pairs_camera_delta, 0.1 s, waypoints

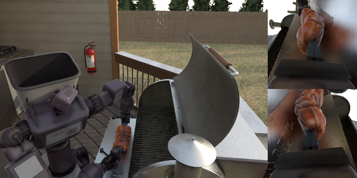R -102 446 1405, 39 -25 88, 7 -95 -30, 0. L -84 328 1656, 0 57 -82, -1 82 57, 0. Camera 1728, 1 -90 -43

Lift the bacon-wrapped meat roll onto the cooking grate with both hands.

R: position x=+1 y=-9 z=+12 rotation rx=+1.0 ry=+0.2 rz=-0.3 grip=+40 | L: position x=+1 y=+6 z=-12 rotation rx=-1.1 ry=+0.1 rz=-0.1 grip=+40
